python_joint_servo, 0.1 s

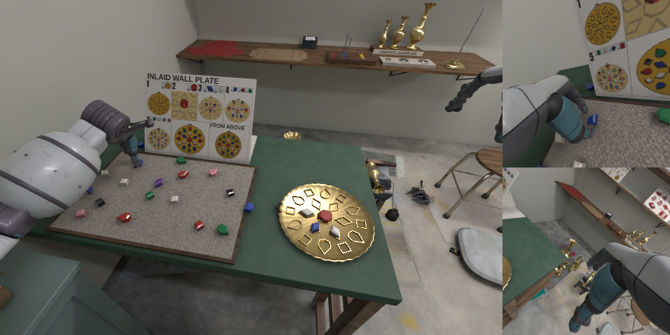R joints 55 91 -21 102 -95 64 -167, 643 -613 1140, 0 0 -100, 100 0 0, 119, tips 21 -13 152, 30 130 154, 6 130 155. L joints 73 39 -42 88 25 -81 54, 880 333 910, 4 2 -100, -91 -42 -4, 17, tips 21 -32 153, 23 -84 155, 9 -54 93. Torso joints 467. Base. Camera 206 -9 1434, 74 -8 -67, -11 -99 0
right.servo_j([0.968, 1.591, -0.364, 1.786, -1.657, 1.110, -2.908])
right.gripper.move(0.119)
right.move_thumb(0.021, -0.013, 0.152)
right.move_index(0.030, 0.130, 0.154)
right.move_middle(0.006, 0.130, 0.155)
left.servo_j([1.266, 0.681, -0.728, 1.533, 0.433, -1.420, 0.939])
left.gripper.move(0.017)
left.move_thumb(0.021, -0.032, 0.153)
left.move_index(0.023, -0.084, 0.155)
left.move_middle(0.009, -0.054, 0.093)
torso.move(0.467)
base.move(0.000, 0.000, 0.000)

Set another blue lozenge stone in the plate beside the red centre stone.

left.servo_j([1.256, 0.678, -0.732, 1.524, 0.426, -1.400, 0.934])
left.move_middle(0.009, -0.054, 0.092)
